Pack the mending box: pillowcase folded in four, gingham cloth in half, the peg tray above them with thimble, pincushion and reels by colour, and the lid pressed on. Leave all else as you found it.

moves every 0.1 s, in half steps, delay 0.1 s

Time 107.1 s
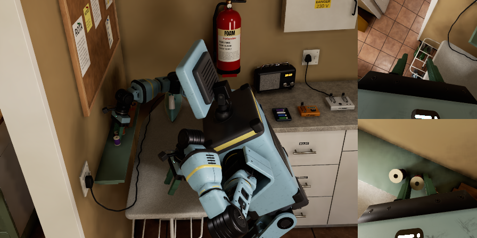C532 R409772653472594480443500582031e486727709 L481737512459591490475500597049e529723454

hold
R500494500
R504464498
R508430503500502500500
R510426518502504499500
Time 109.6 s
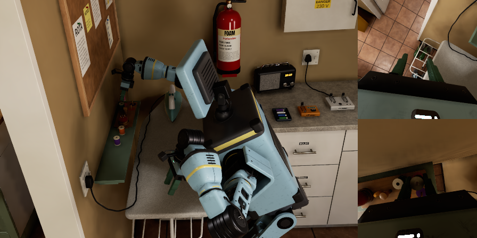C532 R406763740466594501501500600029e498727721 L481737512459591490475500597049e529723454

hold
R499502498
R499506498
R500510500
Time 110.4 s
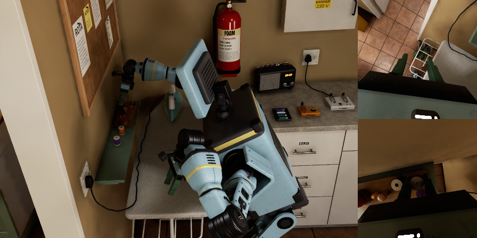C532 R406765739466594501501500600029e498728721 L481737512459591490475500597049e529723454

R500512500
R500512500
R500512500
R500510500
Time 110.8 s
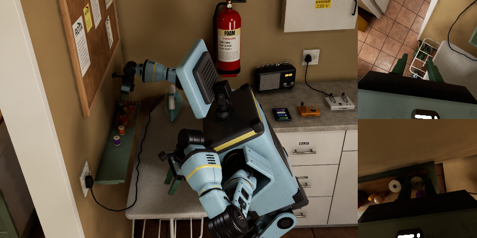C532 R406768739466594501501500600029e499729722 L481737512459591490475500597049e529723454

R500510500
R500512500
R500512500
hold
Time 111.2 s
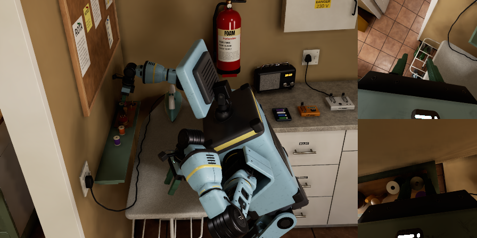C532 R406770740466594501501500600029e499730723 L481737512459591490475500597049e529723454

hold
R500500500
hold
hold
hold
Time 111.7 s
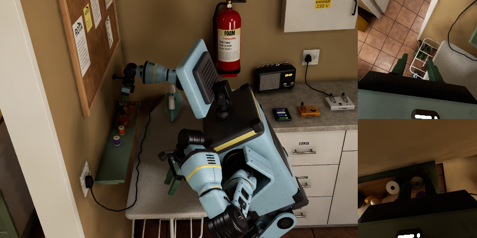C532 R406770740466594501501500600029e499730723 L481737512459591490475500597049e529723454

R500500500500500500510
hold
hold
hold
R504488500
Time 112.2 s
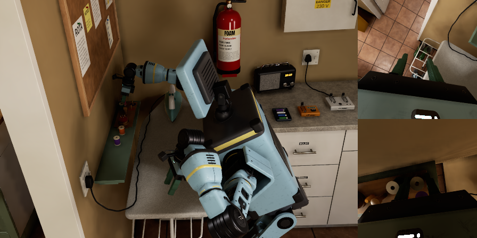C532 R406770740466594501501500600039e499730723 L481737512459591490475500597049e529723454

R517460499
R523442488
R521450461
R513472432
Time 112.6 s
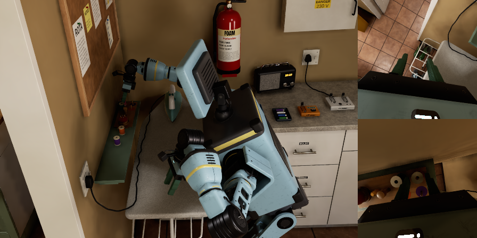C532 R409763739466594501501500600039e502728724 L481737512459591490475500597049e529723454

R508490410
R504498399498500501503e505492502
R505502396e501488497
R505502396
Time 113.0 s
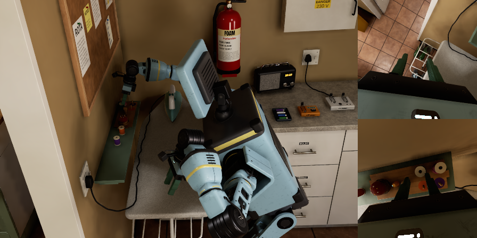C532 R411760723466594501501500600039e504726726 L481737512459591490475500597049e529723454

R504502394499500498500
R504500394
R504502399
R504502399e474484474
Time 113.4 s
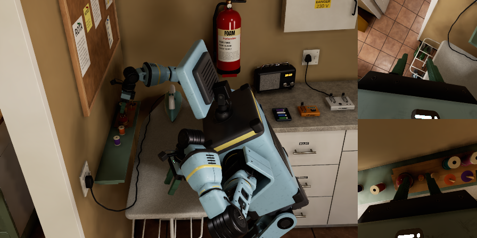C532 R412760698466594501501500600042e501725723 L481737512459591490475500597049e529723454

R504502394498500501503
R504500394
R505502398
R504502399
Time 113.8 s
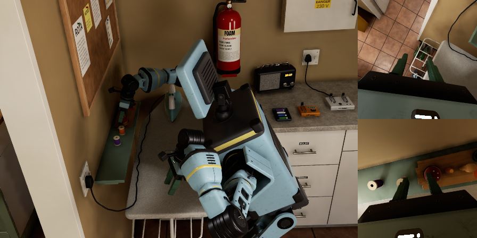C532 R413760676466594500502500600045e495722717 L481737512459591490475500597049e529723454

R505502396e462484451
R505502396e462480444
R505500396
R503502412
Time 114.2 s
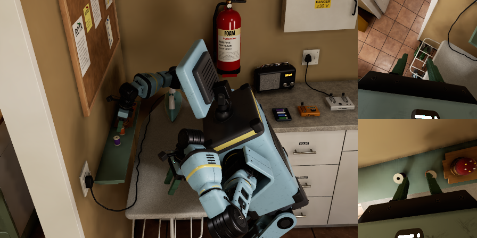C532 R413760653466594500502500600045e487719706 L481737512459591490475500597049e529723454

R502502452
hold
hold
hold
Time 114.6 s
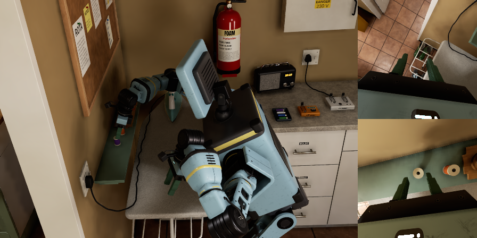C532 R414761641466594500502500600045e482718699 L481737512459591490475500597049e529723454

hold
R492516501
R484534502
R482538503
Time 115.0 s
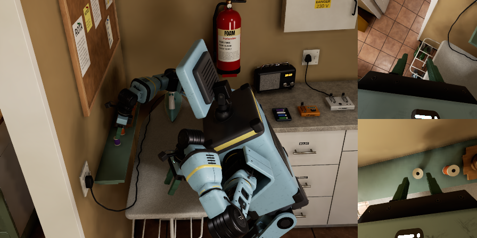C532 R413762642466594500501501600045e482719699 L481737512459591490475500597049e529723454

R486532502
R489530500
R491528499e497508497
R494516500
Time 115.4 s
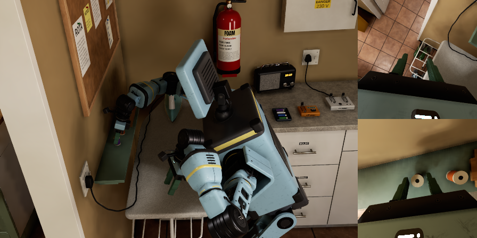C532 R410770642466594500501500600045e481723699 L481737512459591490475500597049e529723454

hold
R500498500
hold
hold
